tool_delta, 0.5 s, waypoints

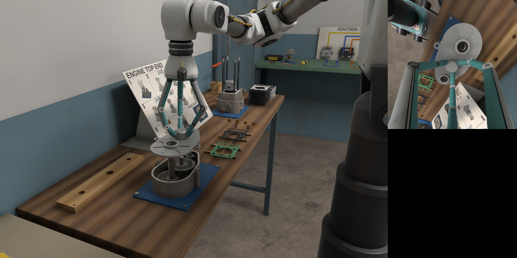R -39 306 749, -3 100 -2, -90 -2 44, 27, tips 0 -20 198, 16 10 198, -17 11 199. Base. Camera 451, -1 37 93, 100 1 0

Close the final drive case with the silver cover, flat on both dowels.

R502500509499500501485t500526491i466480483m535477482 B500500500
